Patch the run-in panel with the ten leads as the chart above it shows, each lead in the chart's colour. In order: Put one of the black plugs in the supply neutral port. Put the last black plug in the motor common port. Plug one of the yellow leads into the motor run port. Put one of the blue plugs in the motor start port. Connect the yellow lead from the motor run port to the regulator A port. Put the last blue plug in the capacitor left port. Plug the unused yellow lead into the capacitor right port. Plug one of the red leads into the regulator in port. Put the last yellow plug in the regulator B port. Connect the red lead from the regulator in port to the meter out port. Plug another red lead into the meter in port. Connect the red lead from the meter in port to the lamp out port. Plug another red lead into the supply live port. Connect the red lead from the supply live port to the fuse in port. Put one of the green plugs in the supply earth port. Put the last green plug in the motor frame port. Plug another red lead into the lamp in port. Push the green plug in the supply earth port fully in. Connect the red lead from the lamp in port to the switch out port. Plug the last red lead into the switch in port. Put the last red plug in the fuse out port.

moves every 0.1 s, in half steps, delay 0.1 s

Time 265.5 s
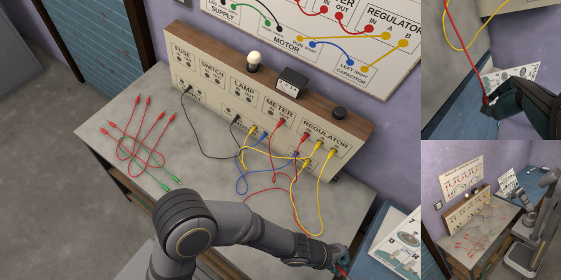C560 R582707269540574446580500560002t514530604i513551606m505538553e486616277

R500502500
hold
hold
hold
R494484506
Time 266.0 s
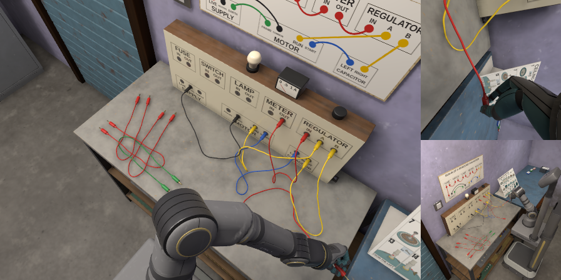C560 R582707269540574446580500560002t514530604i513551606m505538553e486616277

R487466517500498500500
R468442540500486500500
R453428562500472502500
R438432587500456504500t500507497i502491497
R431446601500448504500t500509497i502489497
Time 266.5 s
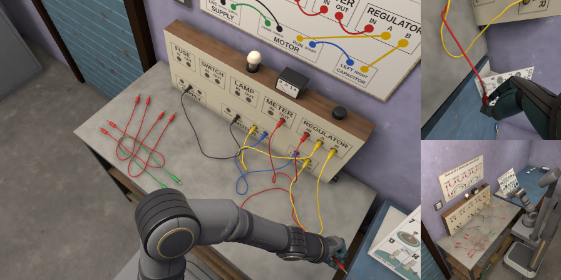C560 R578700274543574449576500564002t514530604i513551606m505538553e478613276

R429464611500440504500t500511496i502487496
R429476615500436504500t500513495i502487495
R429482617500434504500t500514495i502485494m500500499
R433486613500434506500t501516494i503484493
R446490593500444504500i503483494
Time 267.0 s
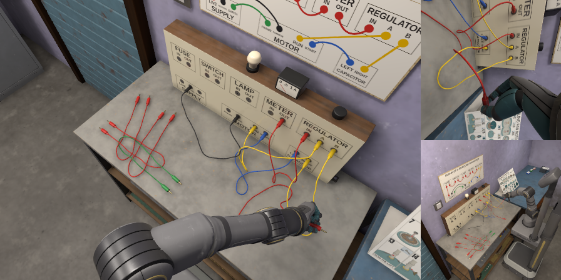C560 R564692297558576469545502589001t513530604i513550606m505538553e471606259

R461492568500458504500t502517494
R472492549500470502500
R476494541500474502500t501512496i502488496
R478494539500476502500t500507498i501491497
R480494537502476502500e514502489
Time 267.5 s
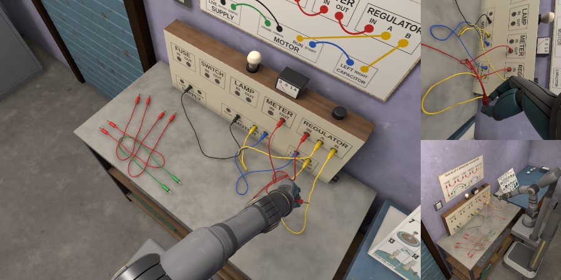C560 R555690312563577487516503599001t513531604i514550606m505538552e477604250

R480494539502476502500m500500501e510502496
R480494539502476502500i501491497e508496504
R476498541500474502500
R474496539500474504500
R476498539500476504500
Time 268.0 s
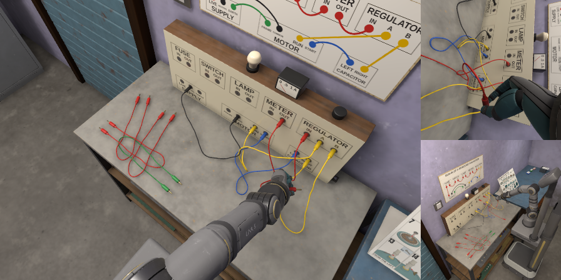C560 R551688320564577498501502600002t513530604i513550606m505538553e479604249

R476498537498476504500
R472496551498468502500
R458490576500454504500
R447488599500440504500
R439486613500432506500
